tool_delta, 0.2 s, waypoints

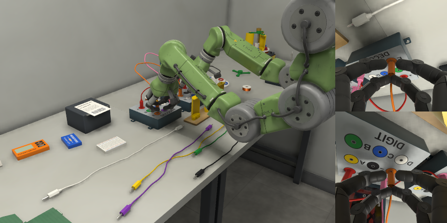R 72 482 1222, -49 86 13, -21 3 -98, 12, tips 18 -14 131, 18 14 130, -18 6 143, -18 -5 141. L -30 482 1038, -18 89 42, -93 -1 -38, 12, tips 18 14 131, 18 -14 130, -18 -7 143, -18 6 143. Base. Camera 560, 0 43 90, 100 0 0

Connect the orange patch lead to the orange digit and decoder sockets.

R509502510500502500500t500500499i500500500m500485492r500507498 L507498509500501500501t500501499i500500500m500507498r500486493 B500500500
